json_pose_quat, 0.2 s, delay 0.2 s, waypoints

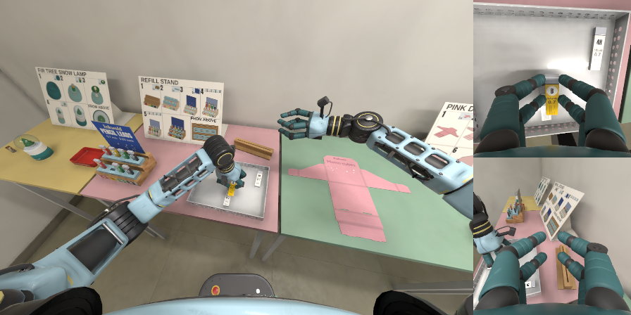R 575 -158 249, 43 86 -26, 90 -43 5, 16, tips 19 -16 131, 19 16 131, -19 16 132, -19 -16 131. L 462 16 54, 17 -16 -97, -24 -96 11, 18, tips 18 17 131, 19 -17 131, -19 -17 131, -19 17 131. Base. Head 1 49. Camera 132 -1 584, 65 1 -76, 1 -100 0
{"right": {"position": [0.575, -0.158, 0.249], "rotation": [0.308, -0.664, -0.434, -0.526], "gripper": 0.016, "thumb": [0.019, -0.016, 0.131], "index": [0.019, 0.016, 0.131], "middle": [-0.019, 0.016, 0.132], "ring": [-0.019, -0.016, 0.131]}, "left": {"position": [0.462, 0.016, 0.054], "rotation": [0.069, 0.987, -0.114, 0.094], "gripper": 0.018, "thumb": [0.018, 0.017, 0.131], "index": [0.019, -0.017, 0.131], "middle": [-0.019, -0.017, 0.131], "ring": [-0.019, 0.017, 0.131]}, "base": [0.000, 0.000, 0.000], "head": [0.009, 0.861]}

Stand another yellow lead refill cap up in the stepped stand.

{"right": {"position": [0.575, -0.159, 0.249], "thumb": [0.019, -0.017, 0.131], "index": [0.019, 0.017, 0.131]}, "left": {"position": [0.487, 0.116, 0.084], "rotation": [0.110, 0.959, -0.054, 0.255], "gripper": 0.004, "thumb": [0.018, 0.013, 0.129], "index": [0.019, -0.010, 0.129], "middle": [-0.019, -0.009, 0.128], "ring": [-0.019, 0.010, 0.128]}, "base": [0.000, -0.001, 0.000]}
